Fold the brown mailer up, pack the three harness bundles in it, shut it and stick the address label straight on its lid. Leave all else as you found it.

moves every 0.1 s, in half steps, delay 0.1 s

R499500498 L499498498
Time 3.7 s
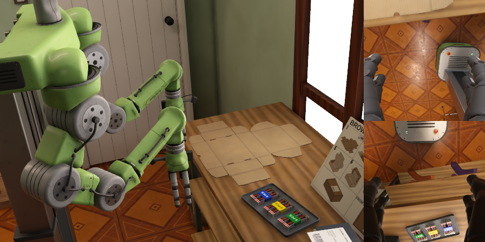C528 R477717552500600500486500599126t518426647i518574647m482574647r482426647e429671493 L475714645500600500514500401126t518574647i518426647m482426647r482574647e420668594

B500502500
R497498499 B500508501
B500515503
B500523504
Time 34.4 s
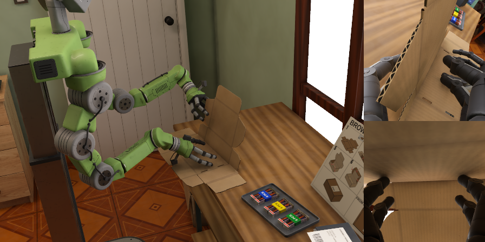C528 R503757666581553528468500595105t519439647i518559647m482560646r482440647e401723591 L513732706549555432442462428055t518536647i518464647m482464647r482536647e417705712

Rt501500500 L544510515483476521500
L520508533486480517500
Rt501501500i500500501 L492506554492486512500t500497500i500503500m500503499r500497500
L467504566499498503500t500492500i500508500m500509499r500492500e493500528
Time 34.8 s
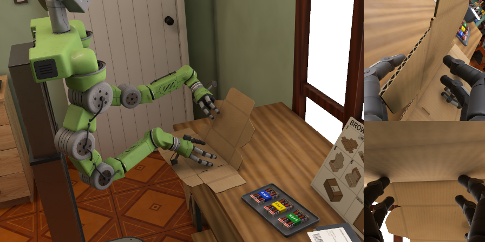C528 R503757666581553527468500595105t518439647i518560646m482560646r482440647e402723591 L519734712550554433460446426055t518536647i518464647m482465647r482536647e421703717

L452500564506510495500t500497500i500502500m500502500r500498500e488500527
L451502538514520491500t500491498i500513497m500513497r500487497e490500516
L458502509516526488500t500498500i500502500m500502500r500498500
Ri500501500 L465504490518530487500t500495500i500505500m500504500r500496500
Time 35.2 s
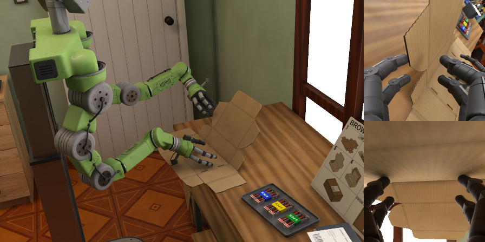C528 R503757666580552528467500595105t519439647i518559647m482560646r482440647e401723590 L510735723546556432452452427040t518528646i518472646m482473646r482527645e418703720

Rt500501500 L466504485520530486500t500500501m500501501r500499501
L466506483518530487500t500487496i500520494m500519494r500481494
L464504484518530487500t500477490i500535485m500534485r500466485
Ri500501499 L465502486518532487500t500475489i500537482m500535482r500465482
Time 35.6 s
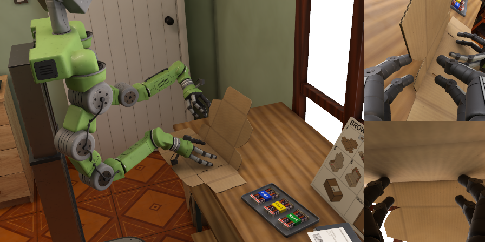C528 R503757666580552528468499595105t518439647i518560647m482560646r482440647e401723590 L503736720538562431432468434023t518520645i518481644m482483644r482517644e416704718

L466504485517532485500t500509504i500487505m500486505r500513505
L466504483517530485500t500516507i500475509m500481508
Rt501501500i500501500 L467508480518530487500t500518507i500471510m500481507r500518507
L470508479518530487500t500507502i500480504m500491503r500509503
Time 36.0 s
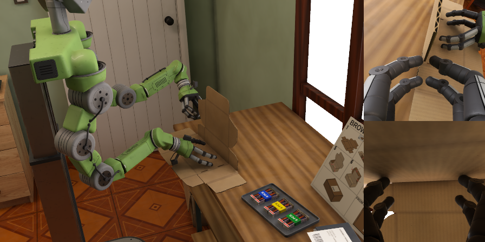C528 R503757666581552528468499595105t518439647i518560646m482560646r482440647e401723591 L495737717530567432416484448028t518522646i518478646m482481645r482519645e413705715

Ri500502500 L475514470518530487500t500500499
Rt501502500 L491530451515526489500t500497499i500497500
L509544439512520492500i500503500
L525552431506512495500i500507499
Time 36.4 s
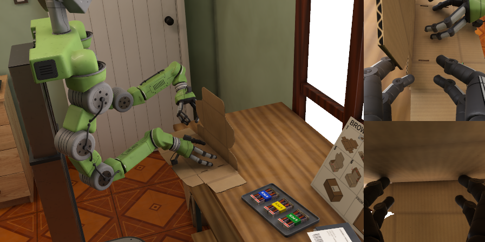C528 R503757666581552528468500595105t518439646i518560646m482560646r482440647e401723591 L491742709522573436406498465046t518524646i518462649m482476647r482524647e412708710

L534554431i500510499
L531546444i500513498
L523534459500500500500i500515498
Ri500503500 L513530467i500516498m500495501
